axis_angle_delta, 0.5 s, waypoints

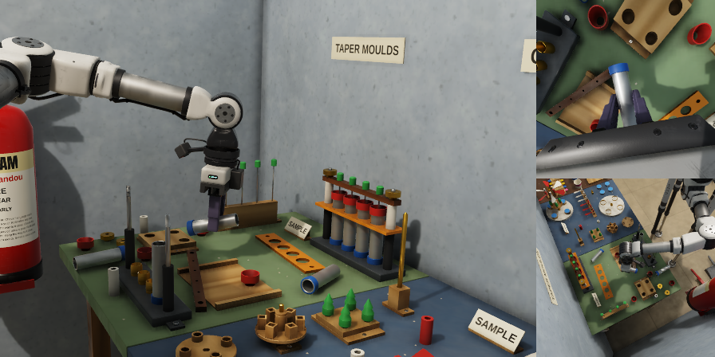R 756 -94 884, -2 8 -100, 94 34 1, 25. Base. Camera -181 -710 1237, 86 46 -23, 48 -88 3

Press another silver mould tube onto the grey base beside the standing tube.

position: -10.3 -0.3 8.0; rotation: -0.95 -0.30 -0.09 34.7; gripper: 0.0
base: 0.0 0.0 0.0
